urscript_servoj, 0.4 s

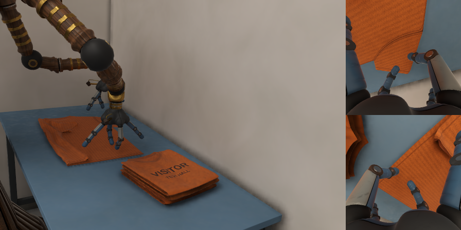R joints 62 58 -127 102 47 -68 -29, 493 -241 861, -1 0 -100, 0 100 0, 40, tips 0 -30 179, 145 0 158, 0 30 179, -145 0 158. L joints 34 19 -43 81 13 -95 -59, 657 266 887, 0 0 -100, -38 93 0, 40, tips 0 30 179, 145 0 158, 0 -30 179, -146 0 157. Torso joints 613. Base. Camera -124 -1631 1489, 53 79 -30, 84 -54 7
servoj([1.0767, 1.0081, -2.2170, 1.7821, 0.8244, -1.1804, -0.5134]) # right
rq_move(203) # right
set_thumb([0.000, -0.030, 0.179]) # right
set_index([0.145, 0.000, 0.158]) # right
set_middle([0.000, 0.030, 0.179]) # right
set_ring([-0.145, 0.000, 0.158]) # right
servoj([0.6003, 0.3380, -0.7570, 1.4050, 0.2295, -1.6541, -1.0366]) # left
rq_move(203) # left
set_thumb([0.000, 0.030, 0.179]) # left
set_index([0.145, 0.000, 0.158]) # left
set_middle([0.000, -0.030, 0.179]) # left
set_ring([-0.146, 0.000, 0.157]) # left
set_torso([0.613])
set_base([0.000, 0.000, 0.0000])

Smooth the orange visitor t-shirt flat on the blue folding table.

servoj([1.0143, 1.0094, -2.1438, 1.6898, 0.8838, -1.1705, -0.5763]) # right
set_ring([-0.146, 0.000, 0.158]) # right
servoj([0.5154, 0.4055, -0.7057, 1.2939, 0.2576, -1.6049, -0.8272]) # left
set_index([0.146, 0.000, 0.157]) # left
set_ring([-0.146, 0.000, 0.158]) # left
